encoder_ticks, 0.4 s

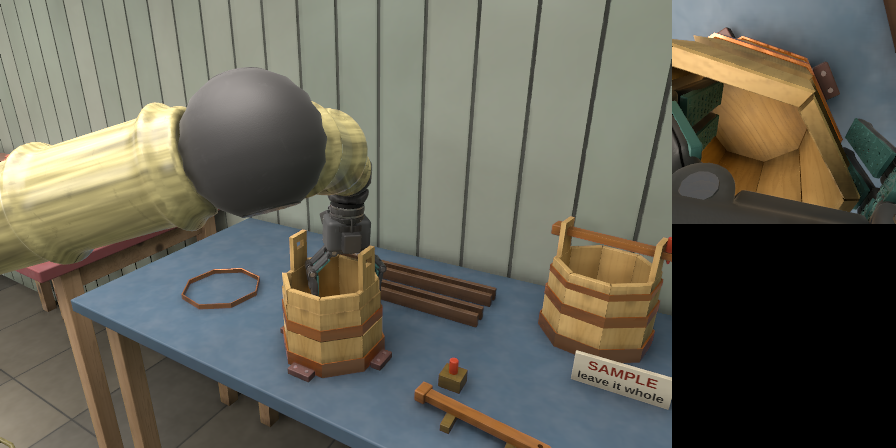R joints 114 43 56 99 108 72 -20, 765 -238 99, -6 2 -100, 91 -40 -6, 108. Torso joints 592. Camera 273 -903 563, 54 75 -37, 80 -59 -3
3341,2538,2680,3169,3280,2869,1825,108,592

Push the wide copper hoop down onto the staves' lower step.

3328,2531,2688,3141,3320,2890,1798,108,592
